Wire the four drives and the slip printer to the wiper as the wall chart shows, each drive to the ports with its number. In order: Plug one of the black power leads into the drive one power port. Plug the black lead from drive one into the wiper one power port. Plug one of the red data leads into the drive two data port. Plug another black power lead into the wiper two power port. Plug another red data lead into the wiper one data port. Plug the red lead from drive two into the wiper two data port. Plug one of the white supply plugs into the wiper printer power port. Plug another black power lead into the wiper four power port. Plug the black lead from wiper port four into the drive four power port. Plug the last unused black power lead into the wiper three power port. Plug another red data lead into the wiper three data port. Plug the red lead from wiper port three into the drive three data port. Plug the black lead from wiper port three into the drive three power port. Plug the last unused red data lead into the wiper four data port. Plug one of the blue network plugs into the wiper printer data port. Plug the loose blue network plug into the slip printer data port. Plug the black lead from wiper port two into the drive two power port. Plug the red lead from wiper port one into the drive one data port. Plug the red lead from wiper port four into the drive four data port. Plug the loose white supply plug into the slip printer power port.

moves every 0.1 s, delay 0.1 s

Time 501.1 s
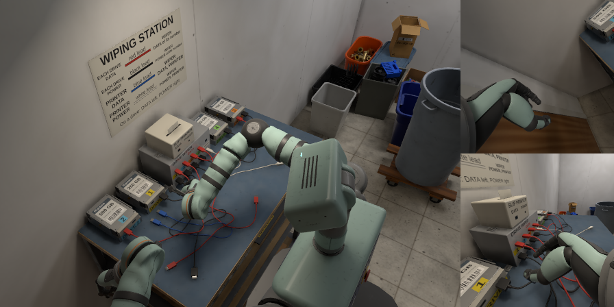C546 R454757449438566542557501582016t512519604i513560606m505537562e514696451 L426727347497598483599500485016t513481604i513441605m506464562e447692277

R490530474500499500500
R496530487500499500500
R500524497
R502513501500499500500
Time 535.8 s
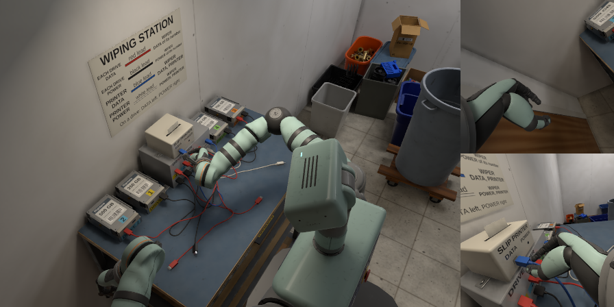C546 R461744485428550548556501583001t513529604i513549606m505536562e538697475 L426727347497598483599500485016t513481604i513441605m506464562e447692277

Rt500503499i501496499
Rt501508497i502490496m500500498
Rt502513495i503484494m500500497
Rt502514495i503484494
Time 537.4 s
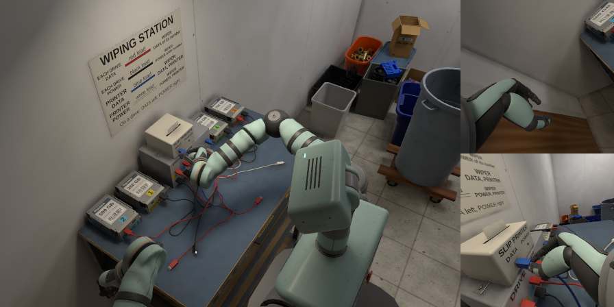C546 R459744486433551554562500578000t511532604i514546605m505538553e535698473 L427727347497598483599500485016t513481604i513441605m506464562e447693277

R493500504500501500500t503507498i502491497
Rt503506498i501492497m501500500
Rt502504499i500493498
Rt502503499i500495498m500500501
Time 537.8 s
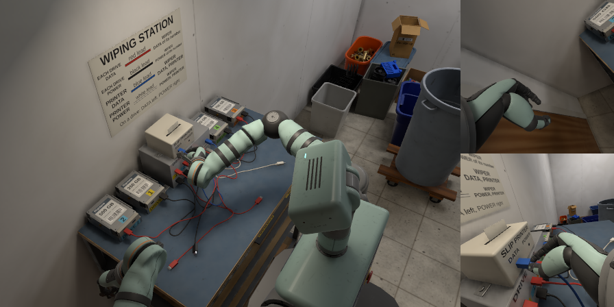C546 R459744486433551554563500578000t510532603i514546606m506538554e534698472 L427726347497598483599500485016t513481604i513441605m506464562e447693277

Rt503502500i501496499m500499502
Ri501495498m500499503
R496501503500499500500t503508498i502490496
R499501502500497500500t504513495i503484493m500500501
R502501500500496500500t504514495i503483493m500501498
R504501499500496500500m500500498
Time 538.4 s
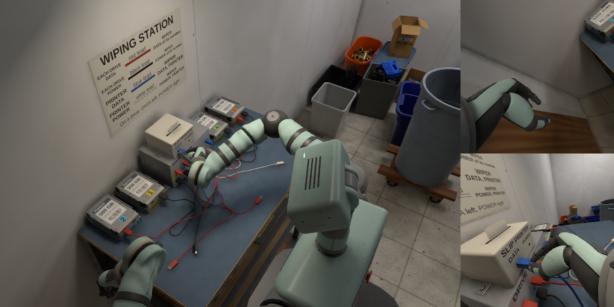C546 R459744486431551552561500580000t511533604i514546605m506537556e536697474 L426727347497598483599500485016t513481604i513441605m506464562e447693277

Rm500500498
R502499499500499500500t502515494m500500498
hold
Rt501513495i501486494m500501499
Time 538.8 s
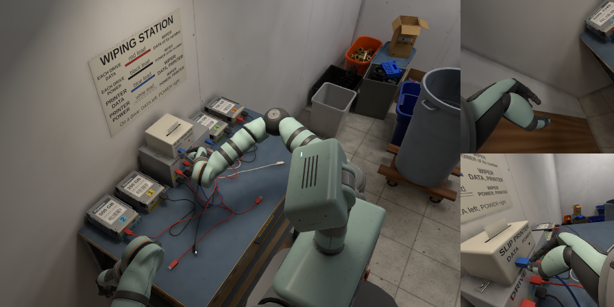C546 R460744486430551550558500581000t512532604i515545605m506537554e537697474 L426727347497598483599500485016t513481604i513441605m506464562e447692277

Rt502513495
Rt501509497i501491496m500500502
Rt501500499i500501499m500500504
Rt500494500i499508500m500498507
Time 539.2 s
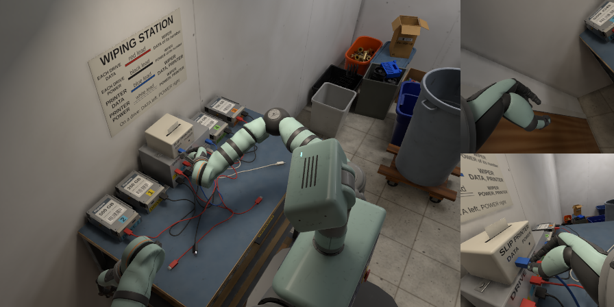C546 R460744486430551550558500581000t512532604i514546605m506537555e537697474 L426727347497598483599500485016t513481604i513441605m506464562e447692277

Rt500493500i499509500m499499507
Rt500493501i499508500
Rt500496500i499504500
Ri500501500m500500501
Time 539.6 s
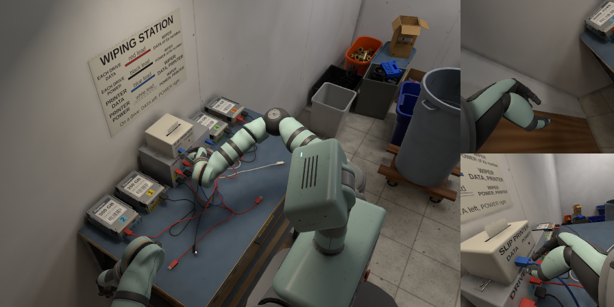C546 R460744486430551550558500581008t512525604i513554605m505537562e537697474 L426727347497598483599500485016t513481604i513441605m506464562e447692277

Rt501500500m500500501
Rt500501500
R502497499
R507489496
R515480493
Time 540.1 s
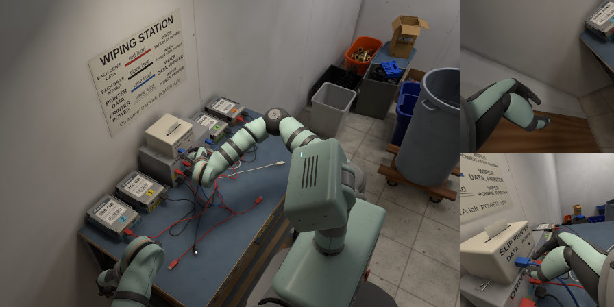C546 R461743485430551550558500581007t513525604i513554605m505536562e538696475 L426727347497598483599500485016t513481604i513441605m506464562e447692277

R527474493e517478508
R538472495
R547476499
R553482503
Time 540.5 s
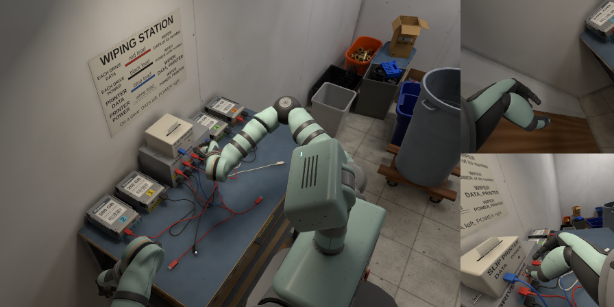C546 R476732483429550550558500582007t513525604i513554605m505536562e549686479 L426727347497598483599500485016t513481604i513441605m506464562e447692277

R552486505
R547489506
R537493505
R527495503
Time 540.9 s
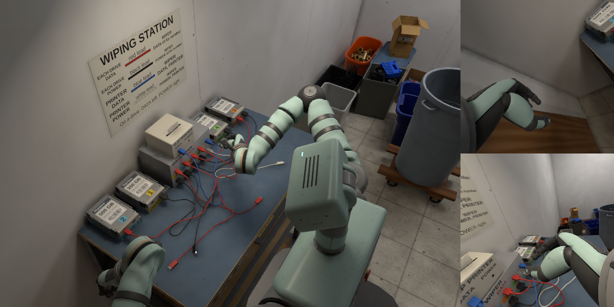C546 R496727485429550550558500582007t513525604i513554605m505536562e567681483 L427727347497598483599500485016t513481604i513441605m506464562e447692277

R515496501
hold
R501499500
hold
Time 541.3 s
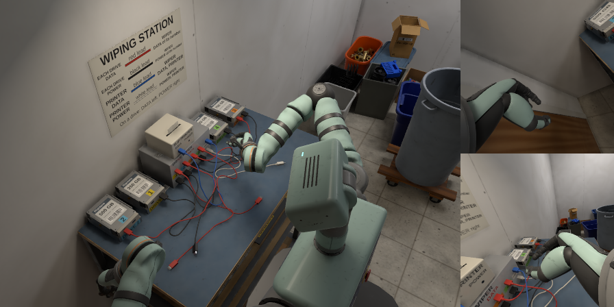C546 R499727485430551550558500581007t513525604i513554605m505536562e570680484 L426727347497598483599500485016t513481604i513441605m506464562e447692277

hold
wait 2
R502498499
hold
hold
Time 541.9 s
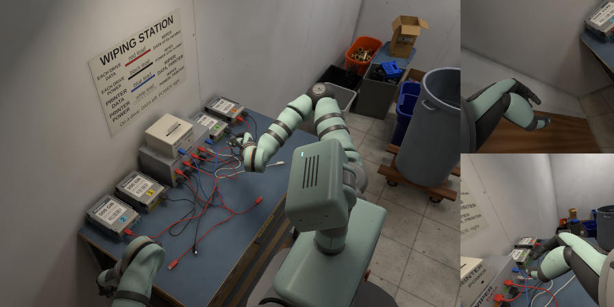C546 R500727485430551550558500581007t513525604i513554605m505536562e570680484 L426727347497598483599500485016t513481604i513441605m506464562e447692277

R501499500
B500494500
B500483500
B499471500
B499460500
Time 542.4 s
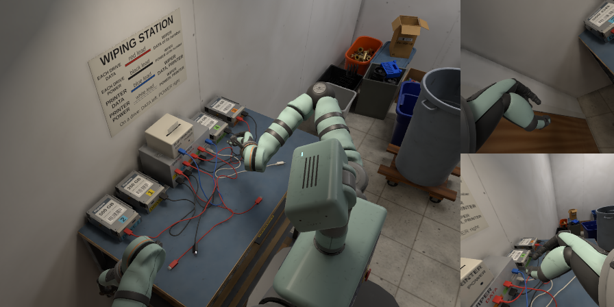C546 R503726489430551551558499581007t513525604i513554605m505536562e575680489 L429728351498599483599500485016t513481604i513441605m506464562e451692283

B499451500
B499444500
B498439499
B498437499
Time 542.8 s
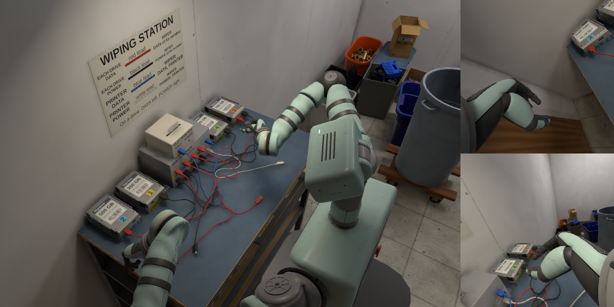C546 R516727508430551550558500581007t513525604i513554605m505536562e589680509 L442727370497598483599500485016t513481604i513441605m506464562e465692303

B499437500
B499440500
B499446500
B499454500
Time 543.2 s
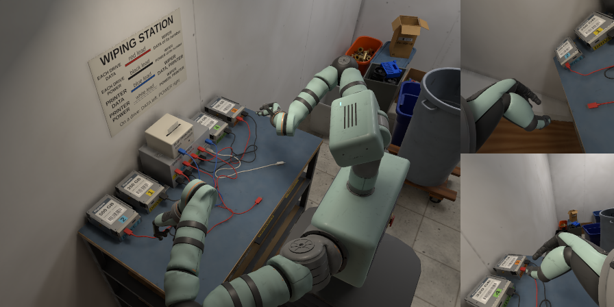C546 R532727531430551550558500581007t513525604i513554605m505536562e603680531 L458727393497598482599500485016t513481604i513441605m506464562e480692324

B499463499
B499474499
B500486500
hold
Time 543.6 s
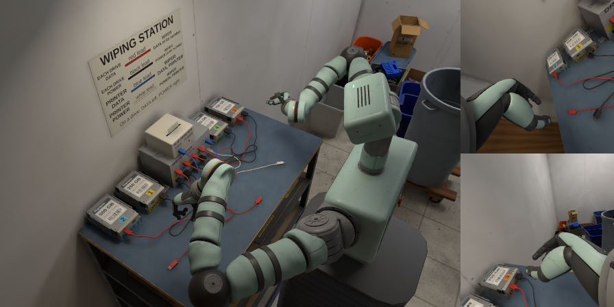C546 R540727543430551550559500581007t513525604i513554605m505536562e610680541 L467726405497598482599500485016t513481604i513441605m506464562e487693334

hold
hold
hold
hold
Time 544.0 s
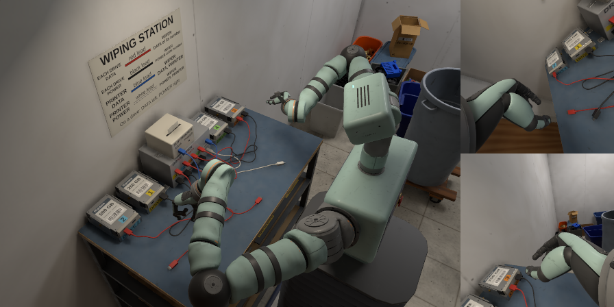C546 R539727542430551551558500581007t513525604i513554605m505536562e611680541 L466727404498598483599500485016t513481604i513441605m506464562e487692334

hold
L501499501
L499500502501501500500
L497500504503502500500e500500501
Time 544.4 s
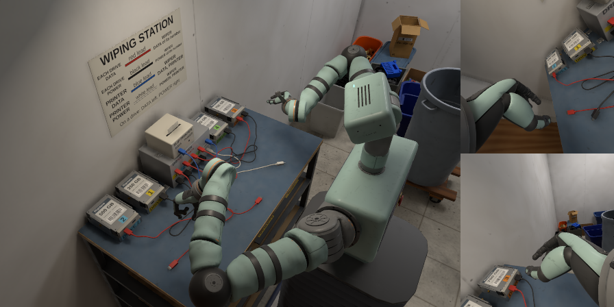C546 R540727543430551550559500581007t513525604i513554605m505536562e611680541 L466727405497598483599500485016t513481604i513441605m506464562e487693335

L496501508504503501500e499501502
L495501512505504502500e498503503
Re500504501 L493501516506506503500e498503503
L491499519507508504500e499501502
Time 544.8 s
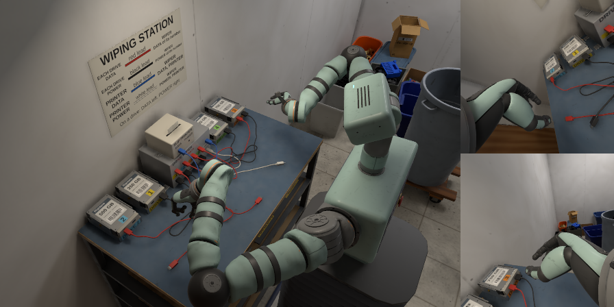C546 R540727542430551550558500581007t513525604i513554605m505536562e611681541 L463728411494599490598504478016t513481604i513441605m506464562e486693335

L490500522508510505500e498503504
Re498499499 L488500525508513507500e498505503
L485496528509516510500e498505504
L484493531509519513500e499503502
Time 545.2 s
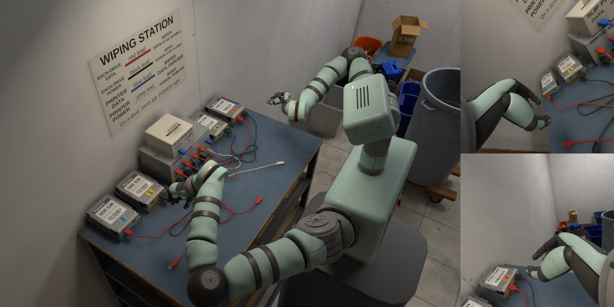C546 R540727542430551550559500581007t513525604i513554605m505536562e611680541 L456728423483599504591517461016t513481604i513441605m506464562e485694337

L486492534508522516500e498504503
L488488535507525520500e498504504
L491488536506528524500e497509505
L495485537504531527500e498505503
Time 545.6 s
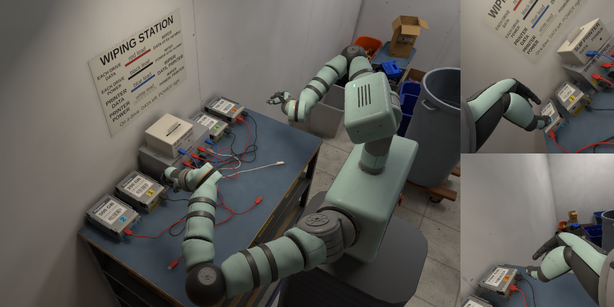C546 R540727542430551550559500581007t513525604i513554605m505536562e611680541 L450723439461589523562544435016t513481604i513441605m506464562e484696339

L501487535502533531500e498505504
L509488533500535534500e498504504
L518494531497537536500e497508505
L525497527496539537500e497505507
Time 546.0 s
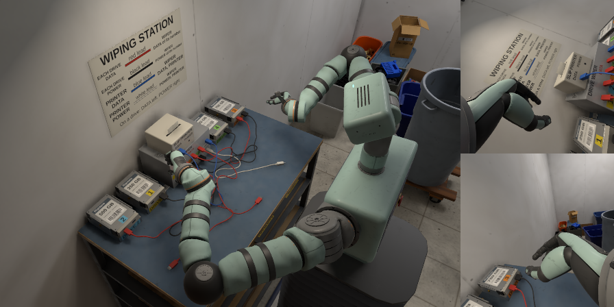C546 R540727542430551550558500581007t513525604i513554605m505536562e611680541 L451718453443568545505558419016t513481604i513441605m506464562e483697341

L531504523495540536500e496504509
L536509518494541533500e496501510
L537514512492541529500e495497514
L535519504488540524500e495492516
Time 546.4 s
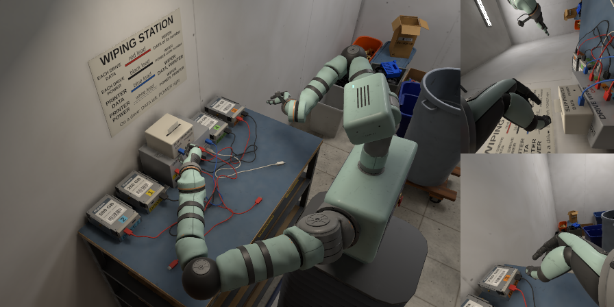C546 R540727542430551550559500581007t513525604i513554605m505536562e611680541 L465721464450544575433535435016t513481604i513441605m506464562e482697345

L531522498484539520500e494492520
L522524491479536517500e494488524
L511526485474532516500e494484530
L499523480470527516500e495481533
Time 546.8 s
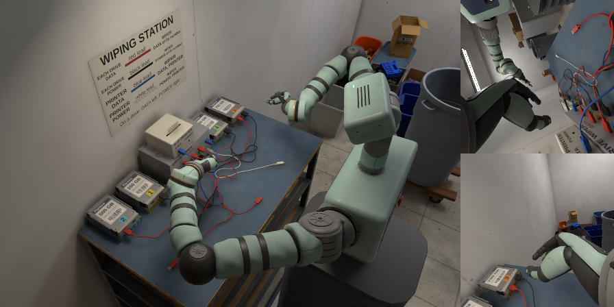C546 R540727542430551550559500581007t513525604i513554605m505536562e610680541 L477732462481554582402498479016t513481604i513441605m506464562e479692355

L489519474466522515500e497480534
L481513470463515514500e499480534
L478504467462509513500e501481532
L480498464462503510500e501484530
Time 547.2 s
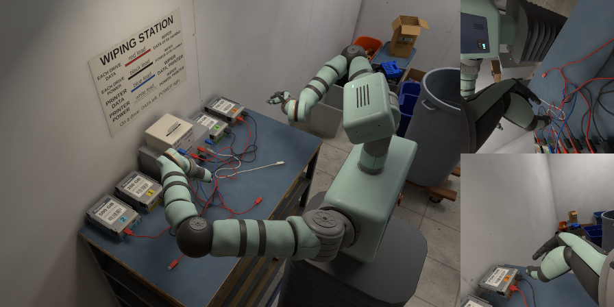C546 R540727542430551550559500581007t513525604i513554605m505536562e611680541 L471741449487585551404475516016t513481604i513441605m506464562e479684367

L484492464463497507500e503486525
L491488465465493503500e504486524
L499489467467490500500e503492521
L506488471470488497500e502497517
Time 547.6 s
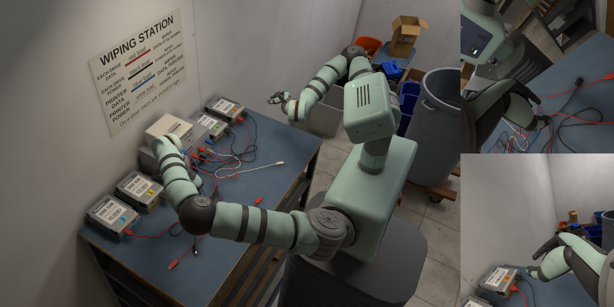C546 R540727542430551550559500581007t513525604i513554605m505536562e611680541 L465738432479598501405479524016t513481604i513441605m506464562e480679375

L510488475473486495500e502497516
L512489479476486495500e502498512
L513490484479487495500e501501511
L514491488482488495500
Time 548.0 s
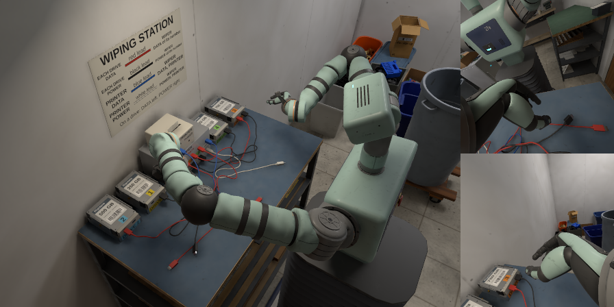C546 R540727542430551550559500581007t513525604i513554605m505536562e611680541 L470733420491590457400494508016t513481604i513441605m506464562e481678379

L512492491485489495500
L510493494489491496500
L508495496492494498500
L505496497495496499500e499503504
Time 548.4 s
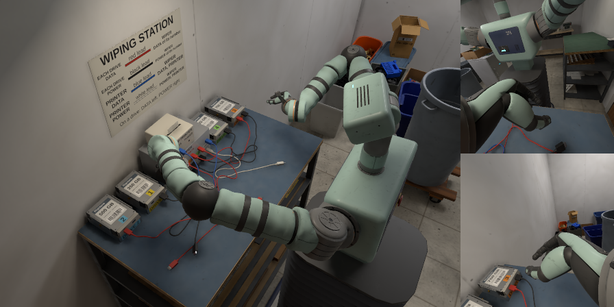C546 R540727542430551550559500581007t513525604i513554605m505536562e611680541 L474730417502582443400499495016t513481604i513441605m506464562e482677382

L503497498498498499500
hold
hold
hold
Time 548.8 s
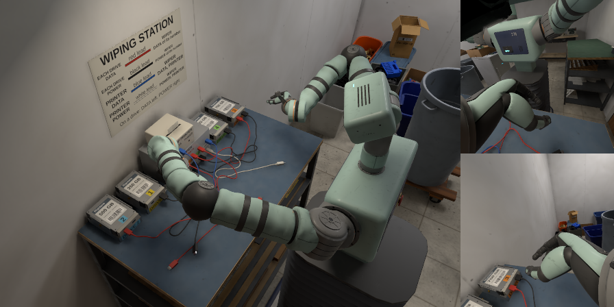C546 R540727542430551550559500581007t513525604i513554605m505536562e610680541 L475729417504580440400500493016t513481604i513441605m506464562e481678381

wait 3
L502499499
hold
hold
L498513503t500503500i500497500e500507510
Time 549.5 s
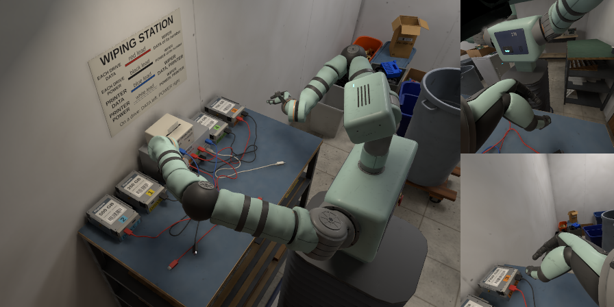C546 R540727542430551550559500581007t513525604i513554605m505536562e611680541 L475730417504580440400500493016t513481604i513441605m506464562e481678381

L495530508e499517519
L492544512e498530526
L491553513e499540528
L493557511e501545527
